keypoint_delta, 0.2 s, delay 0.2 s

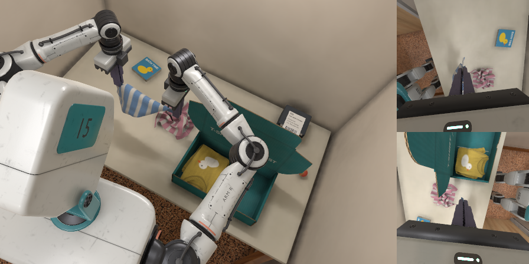R 25 904 553, 0 100 0, -49 0 -87, 2. L -185 905 670, 0 100 0, 49 0 87, 4. Base. Camera 1179, 9 88 47, 99 -11 0

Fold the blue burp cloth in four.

R500500500499501495503501503 L500500500501501505496501497 B500500500
